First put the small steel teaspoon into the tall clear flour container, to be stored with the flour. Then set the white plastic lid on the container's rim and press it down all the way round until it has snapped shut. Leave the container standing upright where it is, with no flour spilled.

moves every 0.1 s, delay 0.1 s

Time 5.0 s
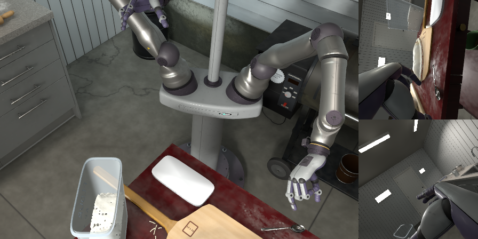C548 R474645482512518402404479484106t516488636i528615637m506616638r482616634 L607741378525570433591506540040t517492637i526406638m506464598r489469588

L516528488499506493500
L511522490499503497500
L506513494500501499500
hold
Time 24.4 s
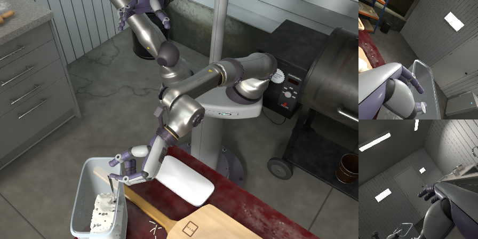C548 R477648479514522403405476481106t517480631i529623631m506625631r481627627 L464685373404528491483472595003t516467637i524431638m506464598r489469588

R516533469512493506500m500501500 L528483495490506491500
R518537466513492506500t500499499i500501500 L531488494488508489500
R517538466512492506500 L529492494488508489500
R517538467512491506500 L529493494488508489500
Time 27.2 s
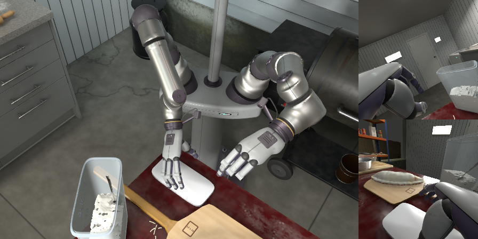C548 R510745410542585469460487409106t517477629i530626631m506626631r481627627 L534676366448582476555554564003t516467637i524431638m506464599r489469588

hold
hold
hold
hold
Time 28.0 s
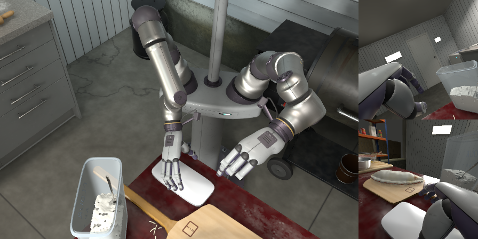C548 R509749409542585469460487409106t517477629i530626631m505626631r481627627 L534676366448582476555554564003t516467637i524431638m505464599r489469588

R497519498
R498517499500500501500
R500512500
R500506500
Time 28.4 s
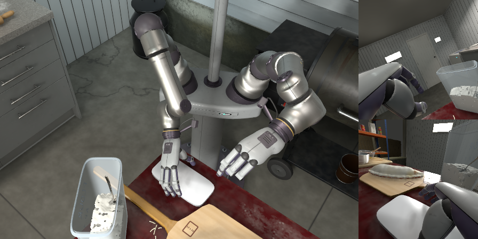C548 R508756408542586470460488409106t517476629i530626631m506626631r481627627 L534676366448582476555554564003t516467637i524431638m506464599r489469588

hold
hold
Rt498501500
hold
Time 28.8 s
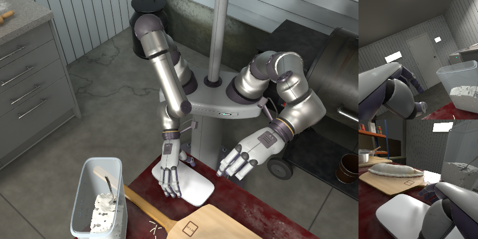C548 R508757408542586471460488409106t518477629i530626631m505626631r481627627 L534676366448582476555554564003t516467637i524431638m505464599r489469588

hold
Rt497500500
hold
Rt497500501
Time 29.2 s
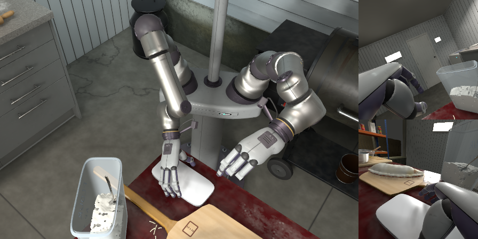C548 R508757408542586471460488409106t518477629i530626631m506626631r481627627 L534676366448582476555554564003t516467637i524431638m506464599r489469588

Rt496500501
hold
hold
hold
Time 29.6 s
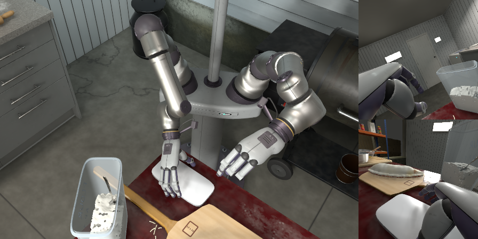C548 R508757408542586471460488409106t518477630i530626631m506626631r481627627 L534676366448582476555554564003t516467637i524431638m506464599r489469588

Rt496500499
hold
Rt495500499
hold
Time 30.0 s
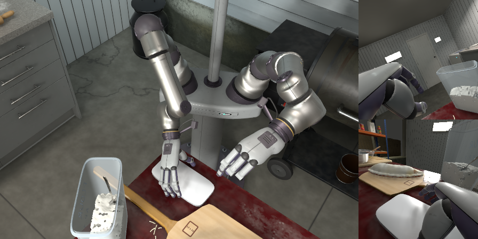C548 R508757408542586471460489409106t517477630i530626631m506626631r481627627 L534676366448582476555554564003t516467637i524431638m505464599r489469588

hold
hold
hold
Rt495500499
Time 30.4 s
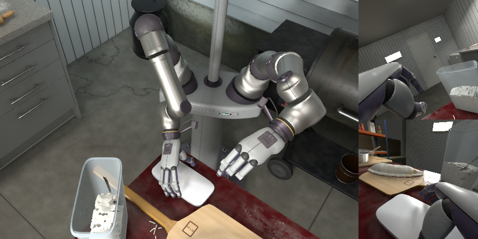C548 R508757408542586471460489409106t517477630i530626631m506626631r481627627 L534676366448582476555554564003t516467637i524431638m505464599r489469588

hold
hold
Rt496500500
Rt495500500
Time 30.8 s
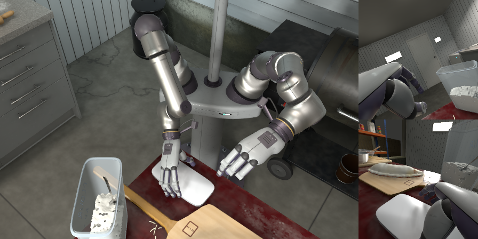C548 R508757408542586470460488409106t517477629i530626631m505626631r481627627 L534676366448582476555554564003t516467637i524431638m505464599r489469588

hold
hold
hold
hold
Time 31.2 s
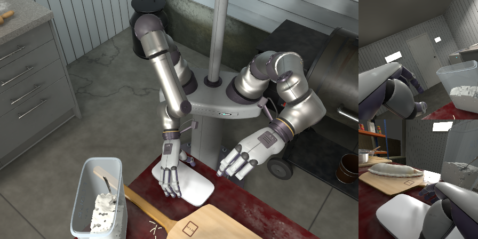C548 R508757408542586471460489409106t517477629i530626631m506626631r481627627 L534676366448582476555554564003t516467637i524431638m505464599r489469588

hold
hold
Rt497498500r500498502
Rt497499500r501492503
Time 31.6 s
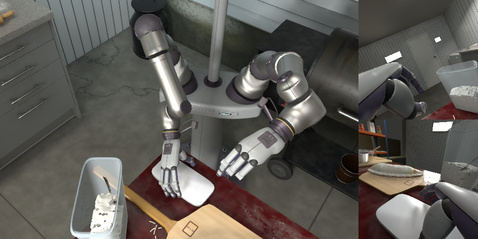C548 R508757408542586470460489409106t517477629i530626631m506626631r481626628 L534676366448582476555554564003t516467637i524431638m506464599r489469588

Rt497506503
Rt496512505r501492502
Rt495507503r501492502
Rt494507503r501492502
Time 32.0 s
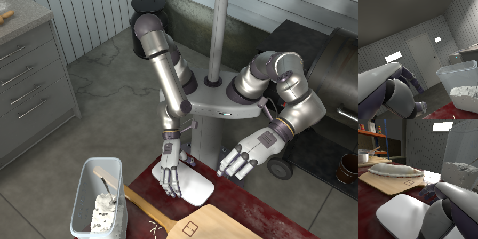C548 R508756409542586471460488409106t517478631i530626631m506626631r482619630 L534676366448582476555554564003t516467637i524431638m506464599r489469588

Rt493506502r501492502
Rt493506502r501492502
Rt492506502r501492502
hold
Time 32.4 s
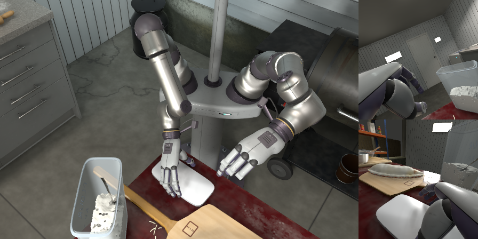C548 R508756408542586470460488409106t516478632i530626631m506626631r482615631 L534676366448582476555554564003t516467637i524431638m505464599r489469588

Rt492507502r501492501
hold
hold
hold
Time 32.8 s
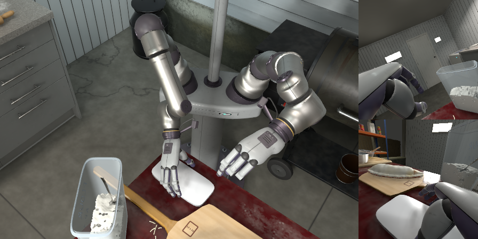C548 R508756408542586470460488409106t515479632i530626631m505626631r483612631 L534676366448582476555554564003t516467637i524431638m505464599r489469588

hold
R500503500
R500502500
R500501500
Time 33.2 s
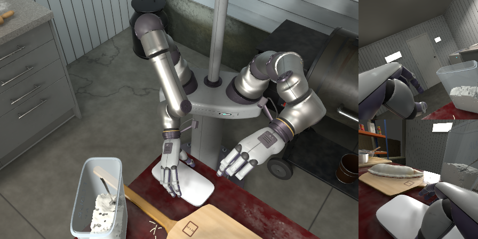C548 R508756408542586470460488409106t515480632i530626631m506626631r483611632 L534676366448582476555554564003t516467637i524431638m505464599r489469588

hold
Rt494504501
hold
hold
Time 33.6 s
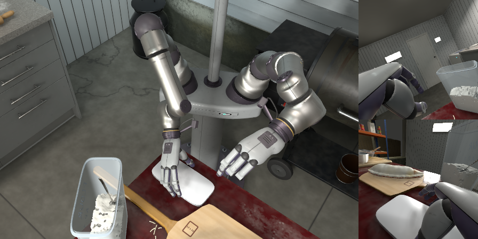C548 R508756408542586470460488409106t514481633i530626631m505626631r483609632 L534676366448582476555554564003t516467637i524431638m505464599r489469588

hold
hold
hold
hold
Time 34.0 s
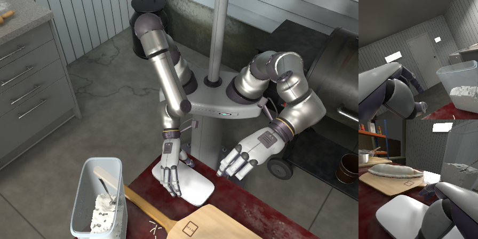C548 R508756409542586470460488409106t513481633i530626631m505626631r483609632 L534676366448582476555554564003t516467637i524431638m505464599r489469588

hold
hold
hold
hold
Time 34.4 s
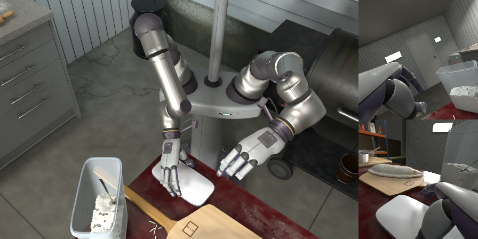C548 R508756409542586470460488409106t513481633i530626631m505626631r483609632 L534676366448582476555554564003t516467637i524431638m505464599r489469588

hold
hold
hold
hold
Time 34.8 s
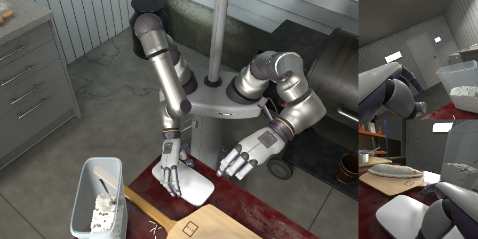C548 R508756409542586470460488409106t513481633i530626631m505626631r483609632 L534676366448582476555554564003t516467637i524431638m506464599r489469588

hold
hold
hold
hold
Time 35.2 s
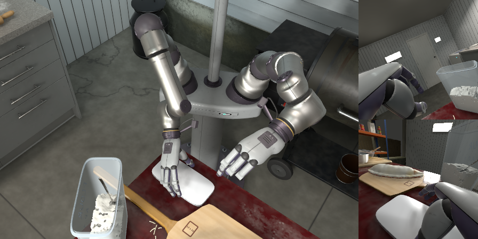C548 R508756409542586470460488409106t513481633i530626631m506626631r483609632 L534676366448582476555554564003t516467637i524431638m505464599r489469588

hold
hold
hold
hold
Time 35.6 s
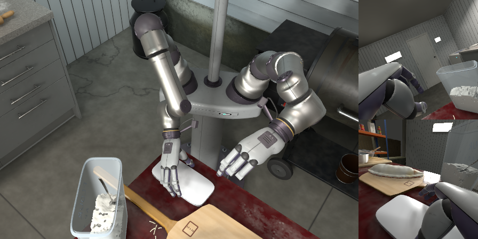C548 R508756409542586470460488409106t513481633i530626631m505626631r483609632 L534676366448582476555554564003t516467637i524431638m505464599r489469588

hold
hold
hold
hold
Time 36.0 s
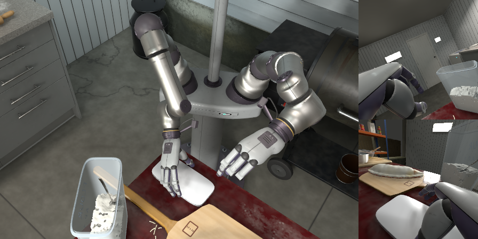C548 R508756409542586470460488409106t513481633i530626631m505626631r483609632 L534676366448582476555554564003t516467637i524431638m505464599r489469588

hold
hold
hold
hold
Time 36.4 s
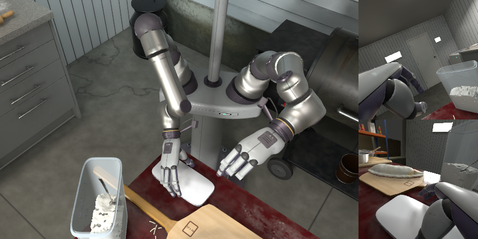C548 R508756409542586470460488409106t513481633i530626631m505626631r483609632 L534676366448582476555554564003t516467637i524431638m505464599r489469588

hold
hold
hold
hold
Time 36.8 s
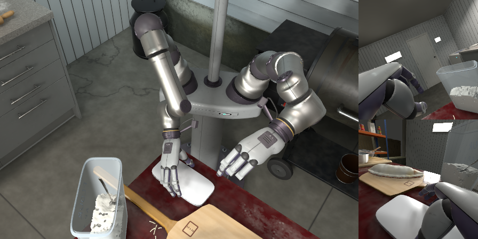C548 R508756409542586470460488409106t513481633i530626631m505626631r483609632 L534676366448582476555554564003t516467637i524431638m505464599r489469588

hold
hold
hold
hold
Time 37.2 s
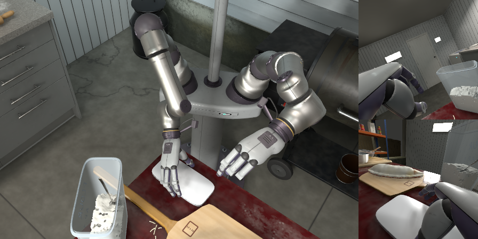C548 R508756409542586470460488409106t513481633i530626631m506626631r483609632 L534676366448582476555554564003t516467637i524431638m506464599r489469588

hold
Rt505502501
Rt507510504r500496501
R501502499t505511504r500495501
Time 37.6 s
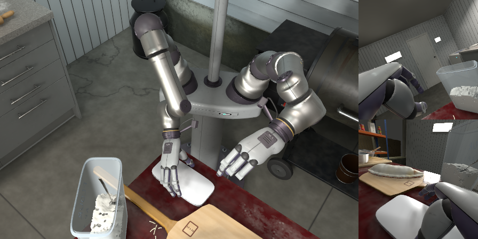C548 R508756408542586470460488409106t517483634i530626631m506626631r483608632 L534676366448582476555554564003t516467637i524431638m506464599r489469588

Rt500509503
Rt492505501
Rt490506501
Rr500497500
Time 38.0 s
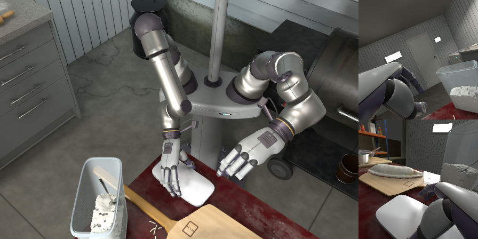C548 R508756408542586470460487409106t518488636i530626631m505626631r483608632 L534676366448582476555554564003t516467637i524431638m506464599r489469588

Rr500496500
hold
Rt492504500r501495501
hold
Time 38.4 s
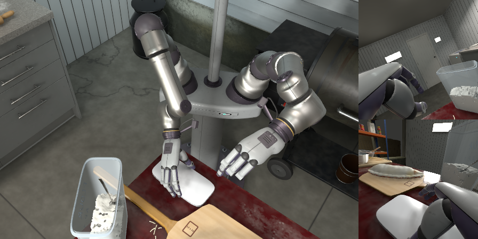C548 R508756408542586470460488409106t517488636i530626631m505626631r483608632 L534676366448582476555554564003t516467637i524431638m506464599r489469588

hold
hold
Rt493504501r500496501
hold
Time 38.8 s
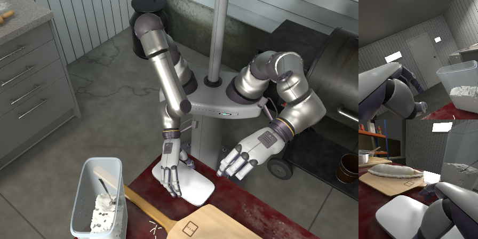C548 R508756408542586470460488409106t517487635i530626631m505626631r483608632 L534676366448582476555554564003t516467637i524431638m506464599r489469588

Rr500497500
Rt493503500
hold
hold
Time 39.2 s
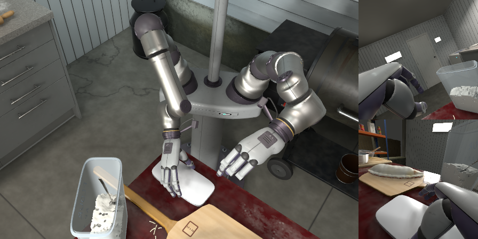C548 R508756408542586470460488409106t517487635i530626631m506626631r483608632 L534676366448582476555554564003t516467637i524431638m506464599r489469588

hold
Rt493502500
hold
hold
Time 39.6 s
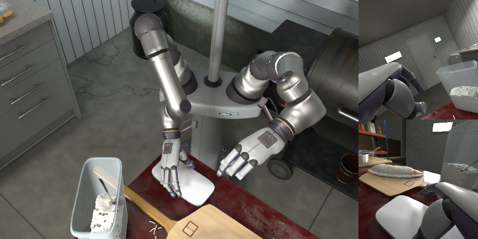C548 R508756408542586470460488409106t517487635i530626631m506626631r483607632 L534676366448582476555554564003t516467637i524431638m506464599r489469588

R500501501
R500498501t493501500r500497501
R500493500t494501500r500497501
R500489499t497503501r500496501
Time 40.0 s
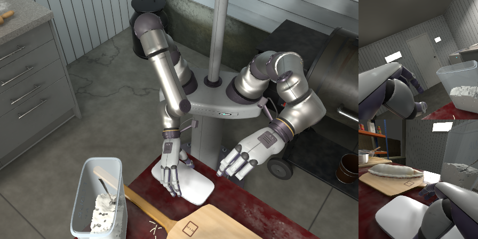C548 R508755408542586470460488409106t511486635i530626631m505626631r483607632 L534676366448582476555554564003t516467637i524431638m505464599r489469588

R501485499t501505502r500496500
R501484500r499496500
R500489500r499496501
R500496500t499505501r499495501
